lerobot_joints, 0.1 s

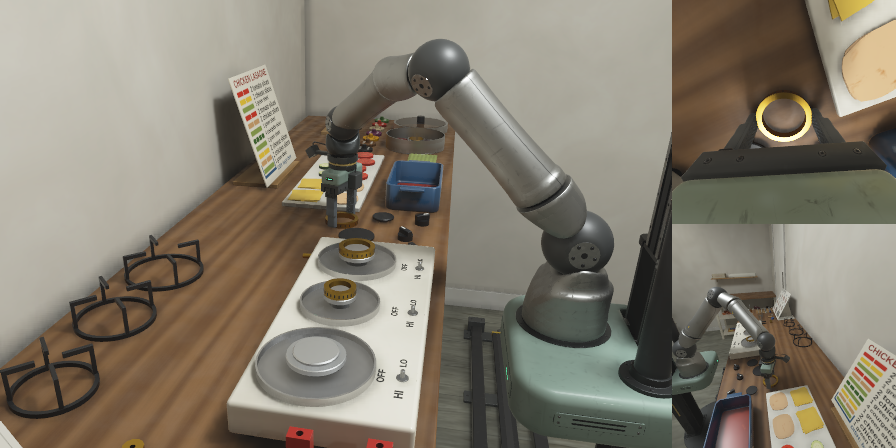R joints -3 39 -47 96 32 60 -35, 504 -271 16, 0 0 -100, -34 -94 0, 75. Torso joints 420. Base. Camera 277 986 518, 17 -91 -38, -98 -19 1
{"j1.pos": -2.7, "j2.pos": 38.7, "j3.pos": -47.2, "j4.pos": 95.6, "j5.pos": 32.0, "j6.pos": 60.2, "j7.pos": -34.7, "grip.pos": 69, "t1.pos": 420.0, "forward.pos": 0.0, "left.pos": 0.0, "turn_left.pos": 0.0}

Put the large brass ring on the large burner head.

{"j1.pos": -4.2, "j2.pos": 36.3, "j3.pos": -48.4, "j4.pos": 94.9, "j5.pos": 29.9, "j6.pos": 62.7, "j7.pos": -32.8, "grip.pos": 56, "t1.pos": 420.0, "forward.pos": 0.0, "left.pos": -0.1, "turn_left.pos": 0.0}
